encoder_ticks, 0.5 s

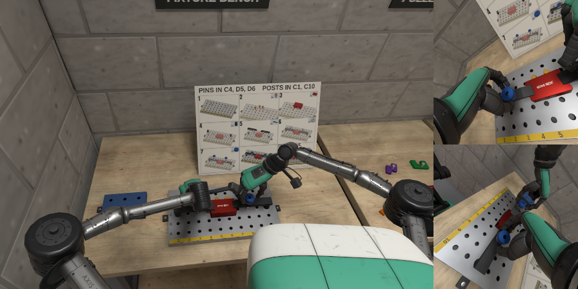R joints 90 36 -94 86 118 -62 -60, 485 -42 95, 2 -1 -100, -17 98 -1, 39, tips 15 20 125, 24 74 126, 7 74 125, -10 40 66, -22 39 59. L joints 103 50 -109 120 50 -73 91, 482 142 94, 0 -1 -100, -98 -18 0, 39, tips 15 -19 125, 23 -73 125, 6 -73 125, -10 -40 66, -22 -39 59. Torso joints 303. Base. Camera -23 166 888, 69 -11 -71, -11 -99 4
3077,2461,980,3026,3391,1346,1369,39,15,20,125,24,74,126,7,74,125,-10,40,66,-22,39,59,3216,2620,804,3418,2620,1222,3081,39,15,-19,125,23,-73,125,6,-73,125,-10,-40,66,-22,-39,59,303,0,0,2048

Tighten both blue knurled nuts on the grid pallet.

3073,2224,986,2707,3448,942,794,40,15,19,125,24,74,126,7,74,125,-10,40,66,-21,39,59,3151,2414,885,3229,2779,848,3576,39,15,-20,125,23,-73,125,6,-73,125,-10,-40,66,-22,-39,59,302,0,0,2048
